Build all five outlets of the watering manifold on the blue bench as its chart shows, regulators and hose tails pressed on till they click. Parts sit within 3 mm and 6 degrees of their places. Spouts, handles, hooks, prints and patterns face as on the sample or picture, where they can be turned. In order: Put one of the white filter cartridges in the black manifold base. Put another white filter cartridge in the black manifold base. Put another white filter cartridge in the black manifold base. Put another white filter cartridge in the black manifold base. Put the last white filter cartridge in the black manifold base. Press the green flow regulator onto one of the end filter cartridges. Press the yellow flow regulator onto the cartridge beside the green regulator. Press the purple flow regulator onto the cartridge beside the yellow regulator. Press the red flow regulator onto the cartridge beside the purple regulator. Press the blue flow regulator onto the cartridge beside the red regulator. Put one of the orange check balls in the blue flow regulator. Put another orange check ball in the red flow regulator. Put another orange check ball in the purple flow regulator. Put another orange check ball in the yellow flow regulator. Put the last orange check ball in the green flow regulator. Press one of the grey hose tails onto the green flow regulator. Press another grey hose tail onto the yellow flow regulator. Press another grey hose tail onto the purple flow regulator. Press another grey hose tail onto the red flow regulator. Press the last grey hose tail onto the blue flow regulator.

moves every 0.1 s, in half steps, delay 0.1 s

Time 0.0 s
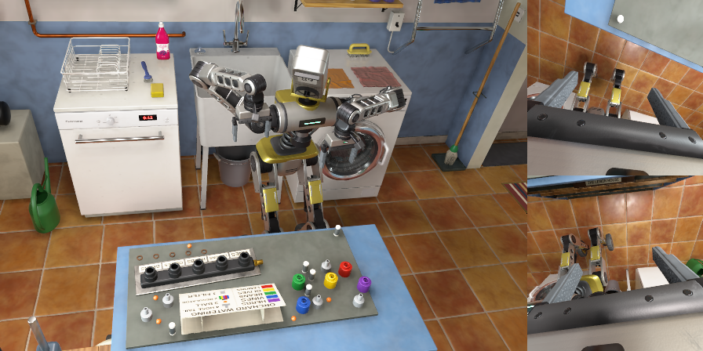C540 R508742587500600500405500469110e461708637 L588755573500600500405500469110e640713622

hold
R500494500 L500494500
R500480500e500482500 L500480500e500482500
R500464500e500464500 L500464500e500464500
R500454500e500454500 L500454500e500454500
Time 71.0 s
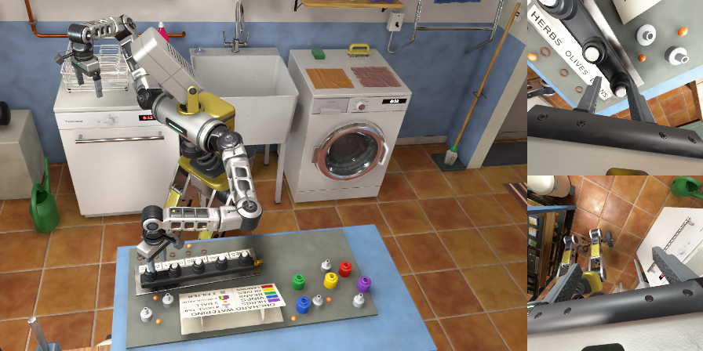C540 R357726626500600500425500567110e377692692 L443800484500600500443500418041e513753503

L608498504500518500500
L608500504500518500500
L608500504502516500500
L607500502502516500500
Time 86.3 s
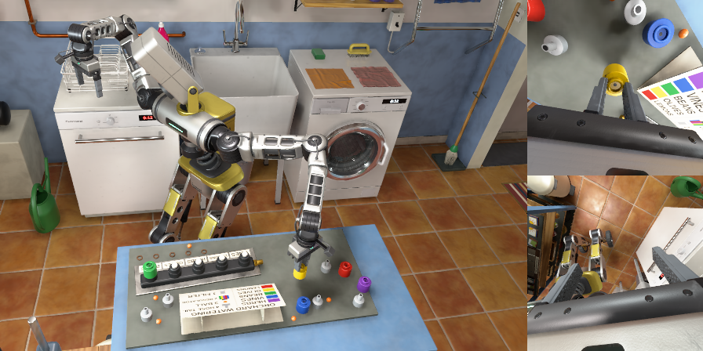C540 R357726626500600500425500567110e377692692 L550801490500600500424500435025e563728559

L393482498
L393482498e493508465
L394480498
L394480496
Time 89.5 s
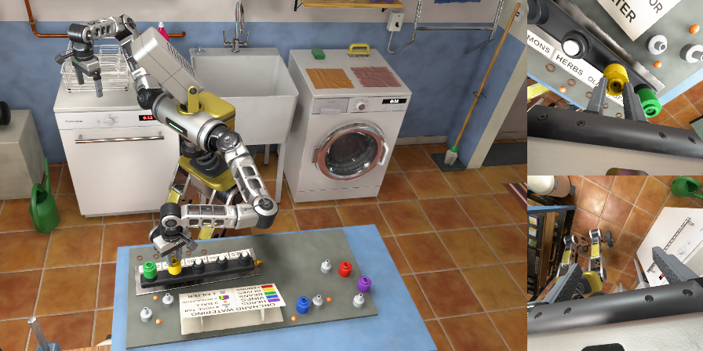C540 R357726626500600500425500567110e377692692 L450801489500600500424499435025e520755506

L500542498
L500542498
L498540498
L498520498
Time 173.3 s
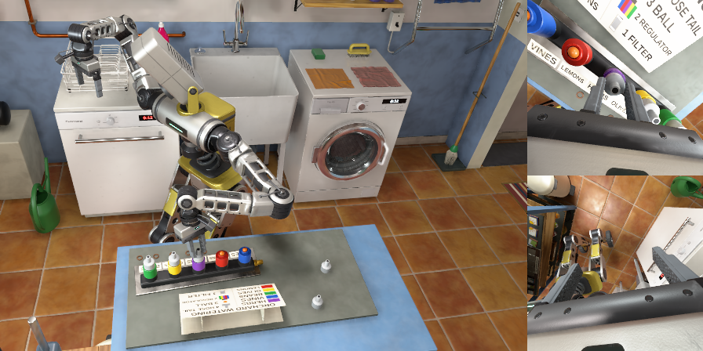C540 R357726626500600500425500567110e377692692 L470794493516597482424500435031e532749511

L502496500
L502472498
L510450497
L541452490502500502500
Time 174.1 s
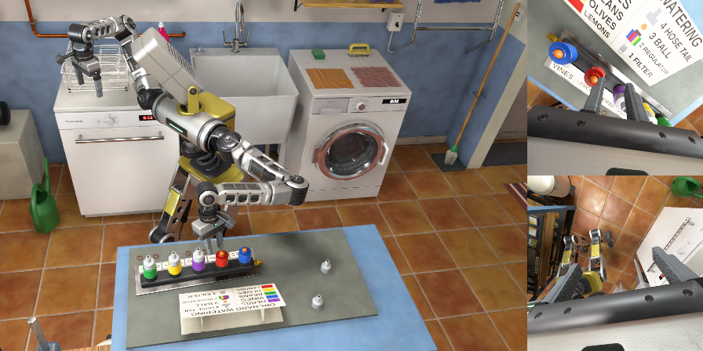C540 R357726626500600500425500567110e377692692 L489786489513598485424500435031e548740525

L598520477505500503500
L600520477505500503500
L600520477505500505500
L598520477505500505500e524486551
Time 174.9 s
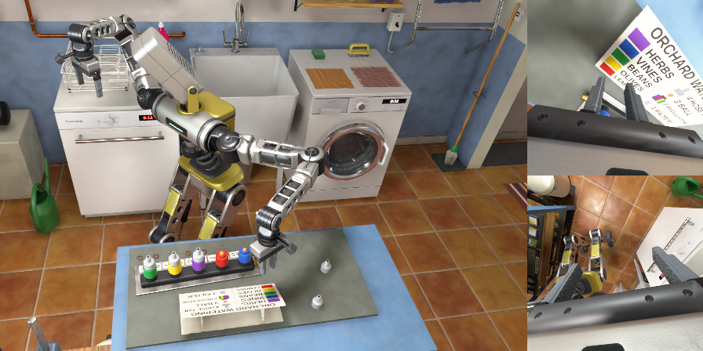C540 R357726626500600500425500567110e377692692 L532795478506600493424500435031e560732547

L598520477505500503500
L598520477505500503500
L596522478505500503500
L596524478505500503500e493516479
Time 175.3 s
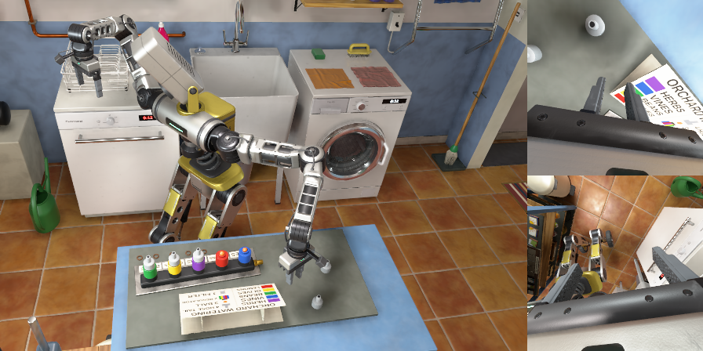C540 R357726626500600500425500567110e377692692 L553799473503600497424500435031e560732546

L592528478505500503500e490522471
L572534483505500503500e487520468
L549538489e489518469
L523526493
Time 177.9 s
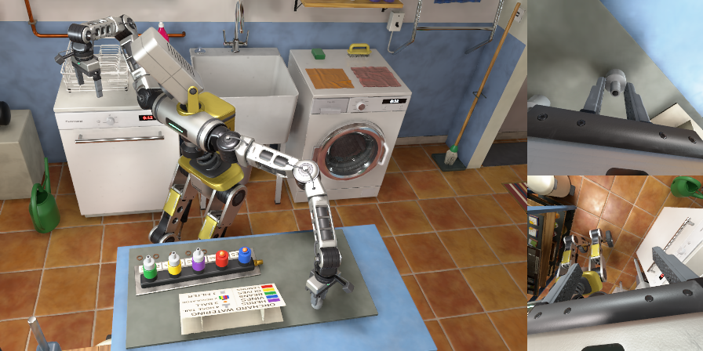C540 R357726626500600500425500567110e377692692 L570818470500600500424500435031e556739536

hold
hold
hold
L496486501
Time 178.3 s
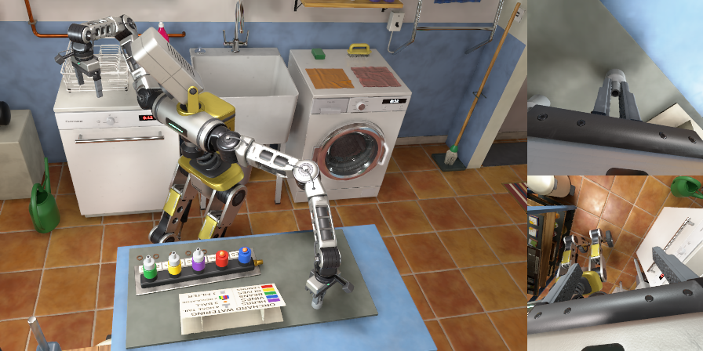C540 R357726626500600500425500567110e377692692 L570818470500600500424500435013e556739536

L490460503
L468446513
L435450524
L412458531e516480540
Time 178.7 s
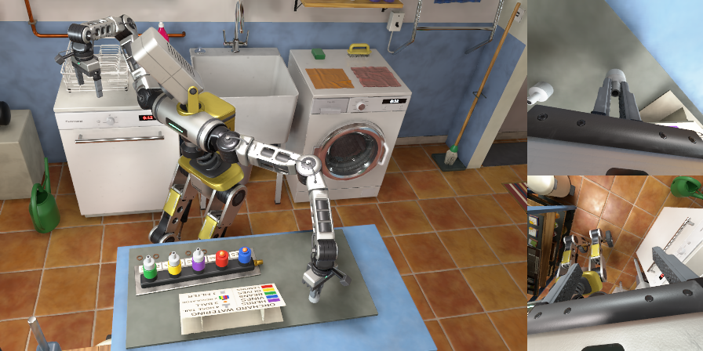C540 R357726626500600500425500567110e377692692 L563809472500600499424500435013e558735542

L404464534e513488534
L402468535
L402468535502500502500
L402468535
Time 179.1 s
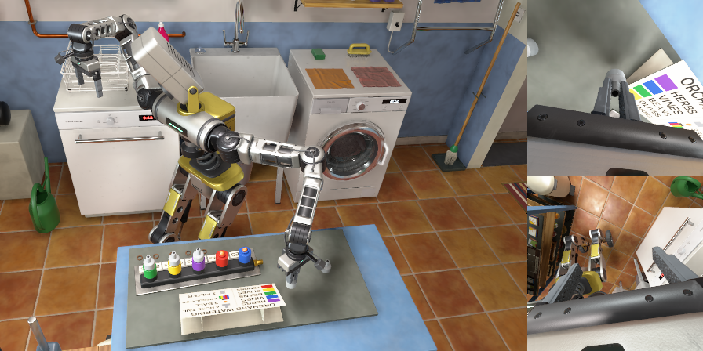C540 R357726626500600500425500567110e377692692 L542801480501600500424500435013e560732548

L400468533
L400468533e499502496
L400468535e496508486
L402468535e493512477
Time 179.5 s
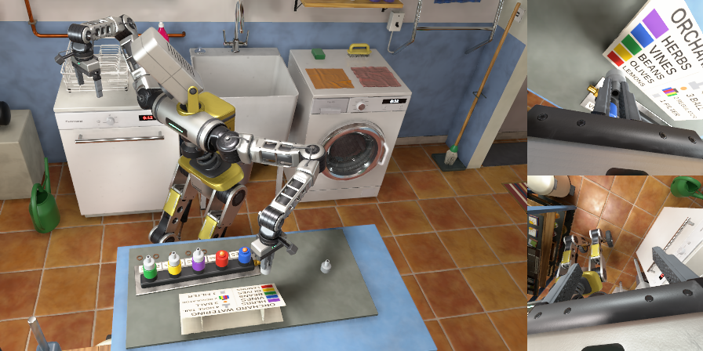C540 R357726626500600500425500567110e377692692 L520794488501600500424500435013e560732547

L402468533
L402470533
L402472535
L412484531
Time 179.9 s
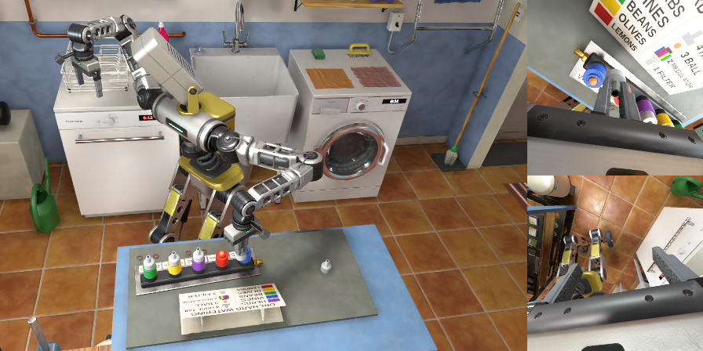C540 R357726626500600500425500567110e377692692 L499787495501600500424500435013e556734538

L431506524
L456514515
L479508505
L494502501
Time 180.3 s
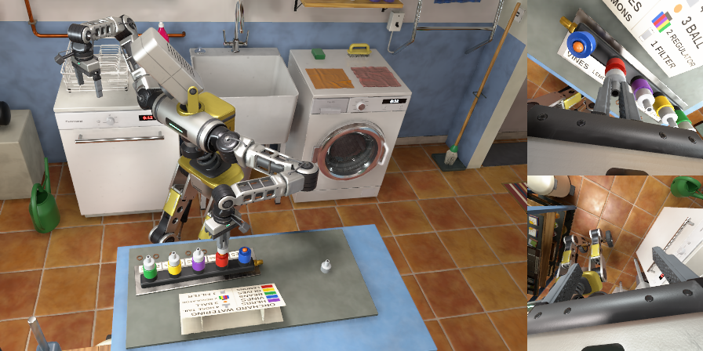C540 R357726626500600500425500567110e377692692 L488788499500600500424500435013e552737531

hold
hold
L502508500
L502514500
L502518500
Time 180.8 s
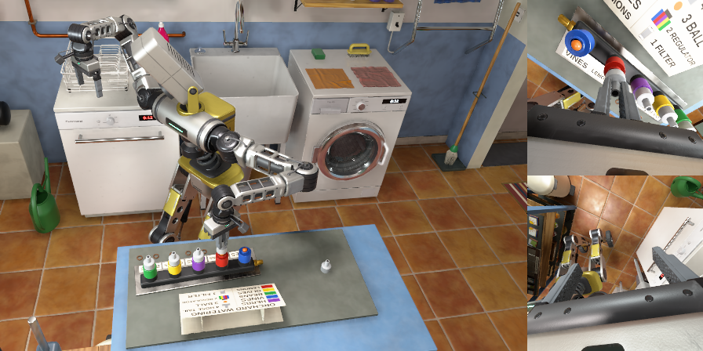C540 R357726626500600500425500567110e377692692 L488790499500600500424500435013e553737532

L502518500
L500520500
L500520500
L500522500
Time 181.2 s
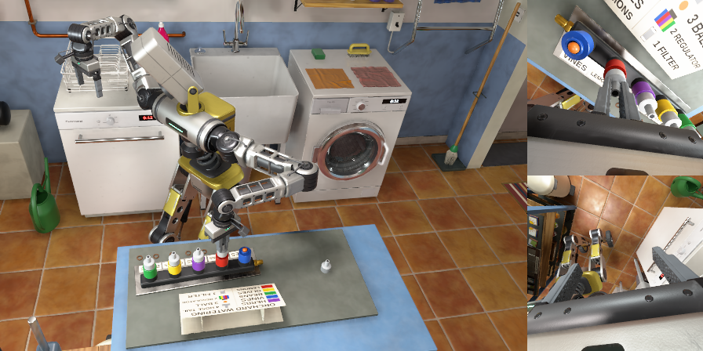C540 R357726626500600500425500567110e377692692 L489794499500600500424500435013e553737532

L500522500
L500530500
L500540500
L500542500
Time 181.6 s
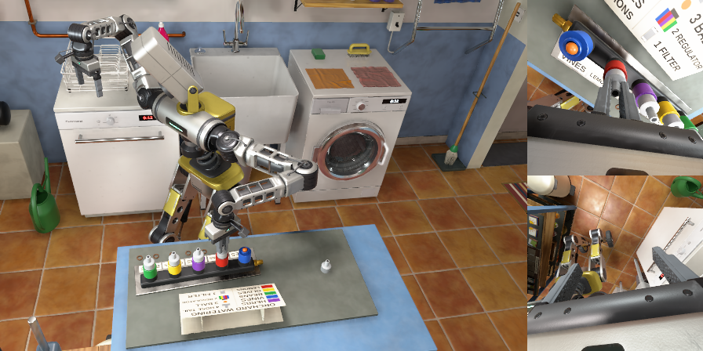C540 R357726626500600500425500567110e377692692 L489795499500600499424499435014e553736532

L500538500
L500522500
L500504500
L500500500
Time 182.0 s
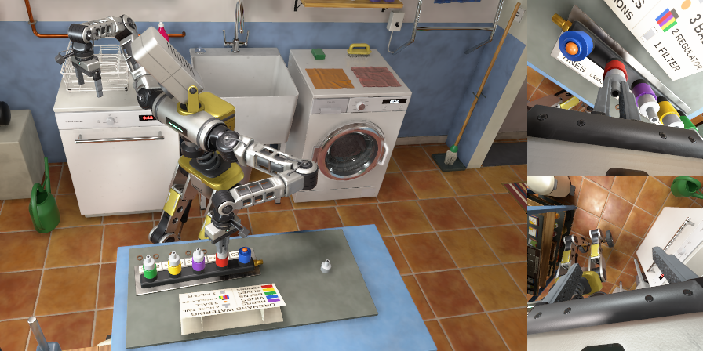C540 R357726626500600500425500567110e377693692 L489795499500600500424500435014e553736532

hold
hold
hold
L500500500500500500517
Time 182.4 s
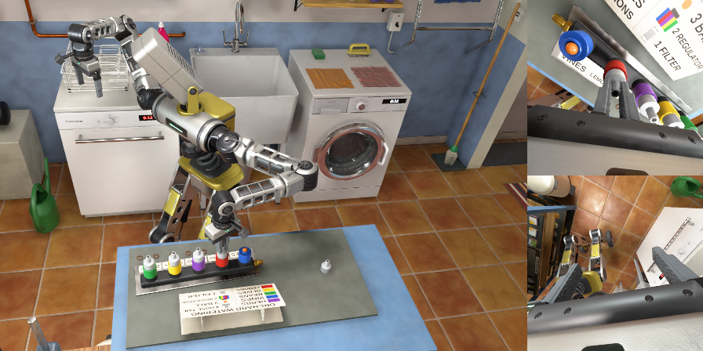C540 R357726626500600500425500567110e377692692 L489795499500600500424500435013e553736532

hold
hold
hold
L500496500
L500472500
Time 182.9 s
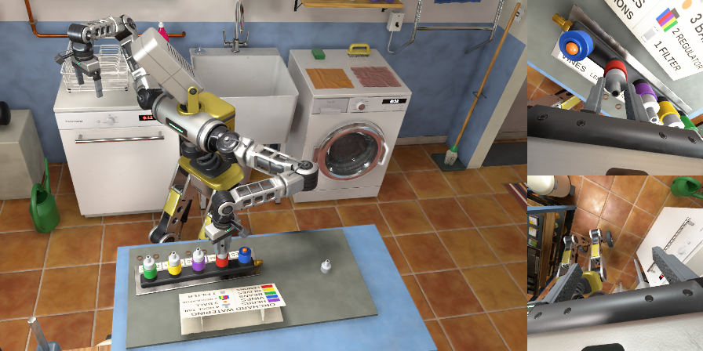C540 R357726626500600500425500567110e377692692 L489794499500600500424500435030e553736532

L508450501
L543454504e522492537
L578472507
L597494510
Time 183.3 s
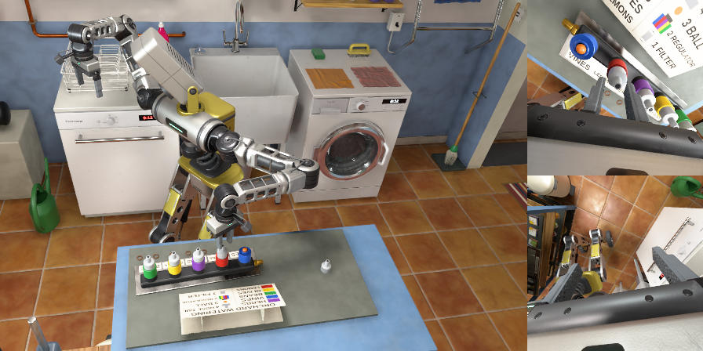C540 R357726626500600500425500567110e377692692 L495786499500600500424500435030e557734540

L602510509
L602520509
L602522509e518492578
L602522509
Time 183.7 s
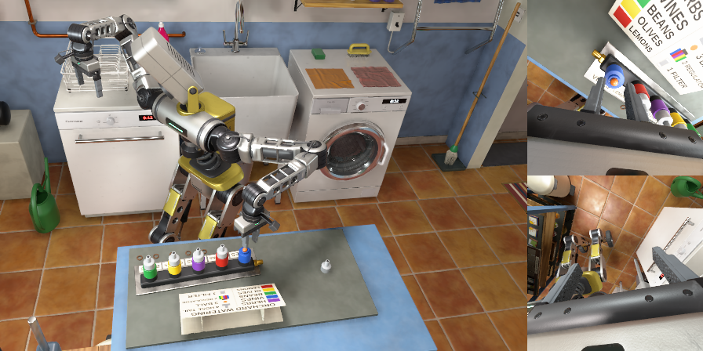C540 R357726626500600500425500567110e377692692 L517788501500600500424500435030e563730559

L602522509
L600522509
L600522509
L602522509
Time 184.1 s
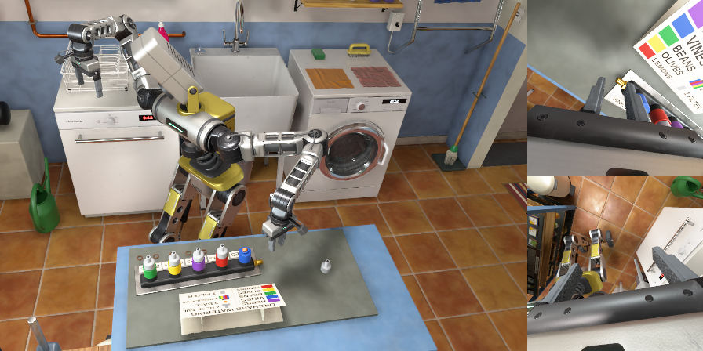C540 R357726626500600500425500567110e377692692 L539793503500600500424500435030e564729571

L602522509e502512530
L600522509
L600524509
L600526509
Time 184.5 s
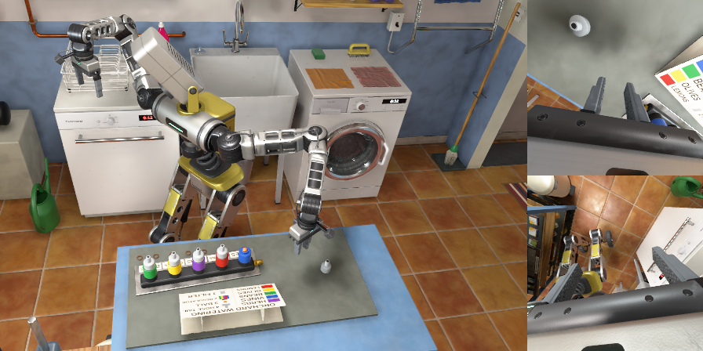C540 R357726626500600500425500567110e377692692 L561798505500600500424500435030e565731576

L594530508
L574536505
L549540503e503522491
L525526502e502518498
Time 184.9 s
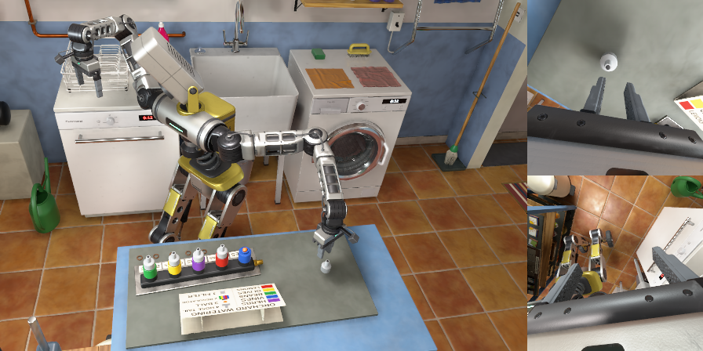C540 R357726626500600500425500567110e377692692 L580805507499600500424500435030e565735575

hold
hold
L498500498
L500504498
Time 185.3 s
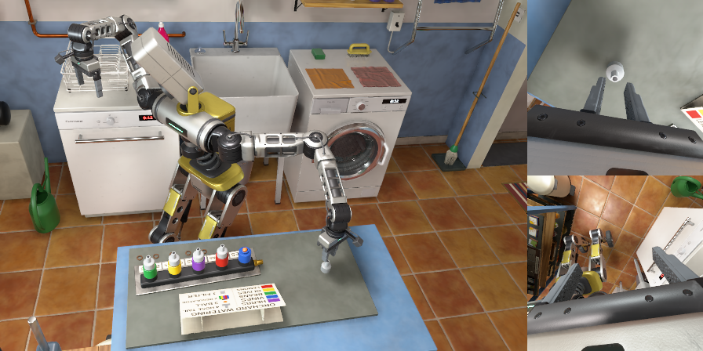C540 R357726626500600500425500567110e377692692 L582807507500600500424500435030e565736575

L500516500
L500532500
L500540500
L500538498
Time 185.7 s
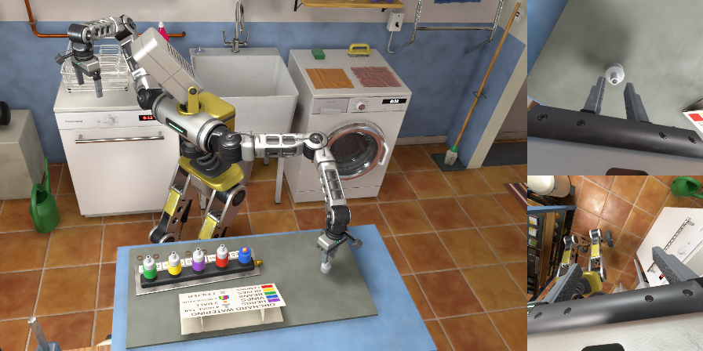C540 R357726626500600500425500567110e377692692 L582812507500600500424500435030e566738574

L500530500
L500522502
L500512500
hold
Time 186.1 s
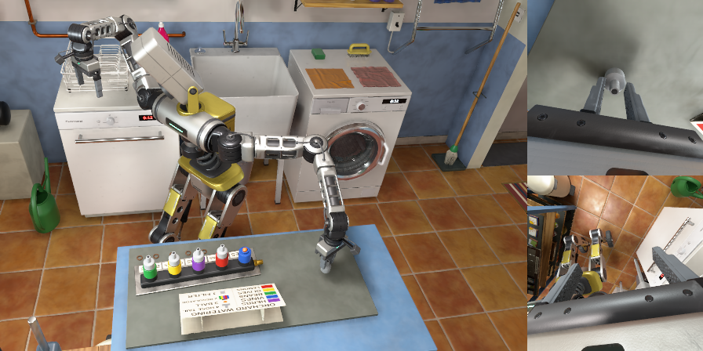C540 R357726626500600500425500567110e377692692 L582818507500600500424500435030e566740573

L500500500
hold
L500500500500500500470
hold
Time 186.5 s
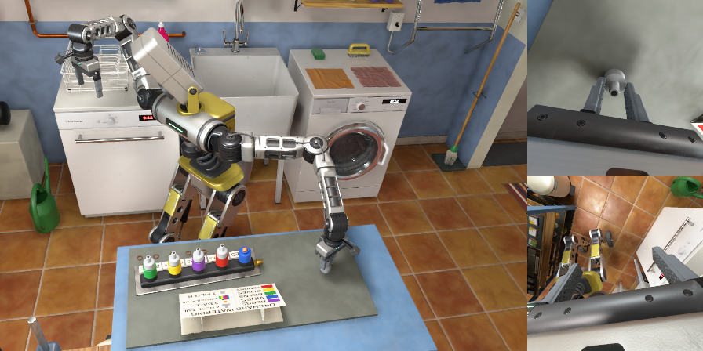C540 R357726626500600500425500567110e377692692 L582818507500600500424500435030e566740573

hold
hold
L500496500
L494474499
